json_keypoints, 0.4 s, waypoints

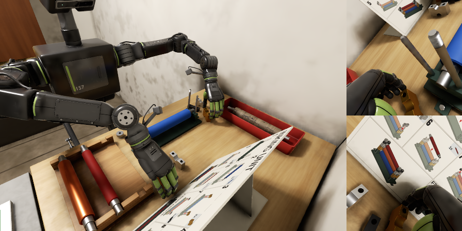R 629 -11 858, 0 0 -100, 98 17 0, 74, tips 15 2 125, 21 91 126, 4 91 126, -13 92 122, -28 93 108. L 497 382 860, -1 0 -100, -89 46 1, 74, tips 15 -2 125, 21 -91 126, 4 -91 125, -13 -92 122, -27 -93 108. Base. Camera 867 -193 1321, -59 55 -60, 67 75 3
{"right": {"points": [628.8, -11.0, 977.8, 582.1, -19.1, 857.9, 675.0, -2.8, 857.7], "thumb": [15.3, 2.0, 124.7], "index": [21.5, 91.1, 126.1], "middle": [4.0, 91.4, 125.7], "ring": [-12.9, 91.9, 121.5], "little": [-27.8, 93.3, 107.8]}, "left": {"points": [497.8, 382.3, 980.3, 454.8, 403.5, 860.7, 538.3, 360.7, 859.9], "thumb": [15.1, -2.4, 124.8], "index": [20.9, -91.2, 125.7], "middle": [3.7, -91.3, 125.2], "ring": [-12.8, -91.9, 121.7], "little": [-27.4, -93.3, 107.7]}, "base": [0.0, 0.0, 0.000]}

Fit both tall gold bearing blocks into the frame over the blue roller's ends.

{"right": {"points": [628.8, -11.2, 977.9, 593.2, -17.3, 858.0, 663.9, -4.9, 857.8], "thumb": [15.3, 14.0, 124.7], "index": [21.5, 82.1, 126.1], "middle": [4.0, 78.0, 125.7], "ring": [-12.9, 78.5, 121.5], "little": [-27.6, 78.5, 109.4]}, "left": {"points": [497.0, 381.8, 980.5, 464.2, 397.8, 860.7, 528.4, 365.9, 860.3], "thumb": [15.1, -12.4, 124.8], "index": [20.9, -79.3, 125.7], "middle": [3.7, -77.9, 125.3], "ring": [-12.7, -78.4, 121.7], "little": [-27.2, -78.6, 109.3]}, "base": [0.0, 0.0, -0.001]}
